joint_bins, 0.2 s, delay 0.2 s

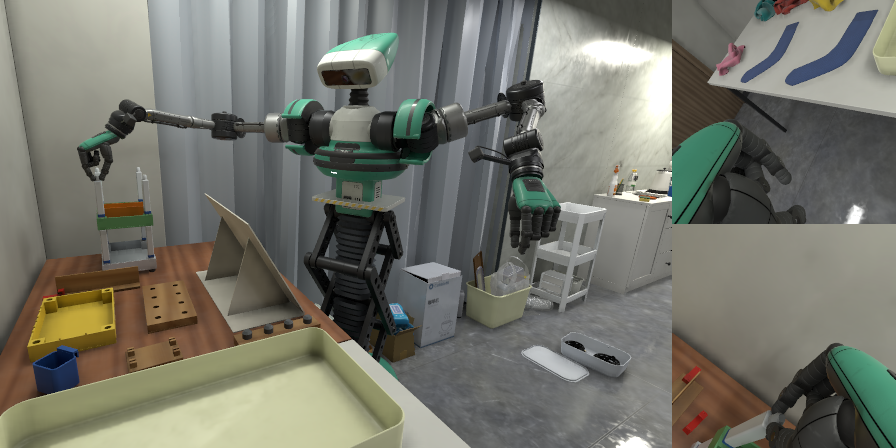R joints 80 77 -70 75 -112 62 -153, 544 -581 318, 3 -2 -100, 89 -45 3, 0, tips 15 35 123, 17 55 125, 7 45 63, -10 42 57, -22 42 52. L joints 50 122 -66 121 78 -36 40, 341 534 271, 0 -1 -100, -91 -41 0, 11, tips 15 -28 124, 16 -65 125, 6 -43 74, -10 -41 66, -21 -39 60. Torso joints 339. Base. Camera 1141 546 479, -85 -46 -25, -49 87 4

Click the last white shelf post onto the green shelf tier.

128 128 128 128 128 128 128 13 128 126 128 127 130 128 128 128 128 128 128 128 128 128 128 128 128 128 128 128 128 128 31 128 128 128 128 128 128 128 128 128 128 128 128 128 128 128 128 128 128 128
